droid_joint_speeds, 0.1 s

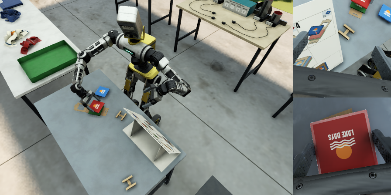R joints 75 19 -86 60 -68 72 -77, 513 -20 73, -20 52 -83, 94 35 -1, 99. L joints 0 60 43 117 -73 98 -27, 353 355 307, 46 -60 -65, -79 -62 2, 110. Torso joints 414. Base. Camera 902 823 1256, -47 -39 -79, -63 78 0

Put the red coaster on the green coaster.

[-0.14, -0.18, 0.01, -0.49, 0.03, 0.15, -0.55, 0.20, 0.00, 0.00, 0.00, 0.01, 0.00, 0.00, 0.01, 0.00, 0.000, 0.000, 0.000, 0.00]
